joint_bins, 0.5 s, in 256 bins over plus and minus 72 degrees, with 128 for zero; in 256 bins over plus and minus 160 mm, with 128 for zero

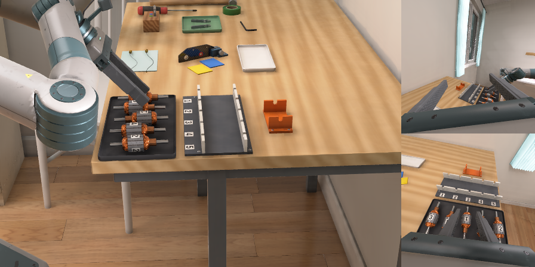R joints 71 38 -71 141 -138 112 90, 562 -168 82, 65 -7 -75, -9 -100 0, 48. L joints 47 32 5 100 -76 83 -17, 646 240 324, 33 -94 -7, -91 -33 23, 128. Torso joints 582. Camera 482 -1524 660, 14 88 -45, 99 -16 -2

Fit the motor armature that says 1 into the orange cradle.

130 131 109 125 119 115 136 95 128 128 128 128 128 128 128 255 129
